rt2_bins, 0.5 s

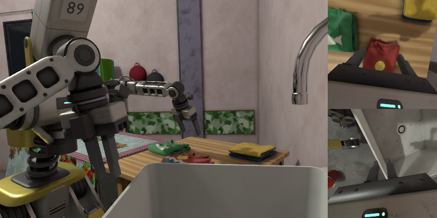R 391 -168 233, 12 12 -99, 98 17 14, 22. L 198 562 148, 12 36 -92, 94 -33 0, 88. Base. Camera 734 -509 400, -53 84 -12, 85 53 -5

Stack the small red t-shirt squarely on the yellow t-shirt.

0 129 130 128 128 128 128 204 115 133 128 128 128 134 52 128 128 123
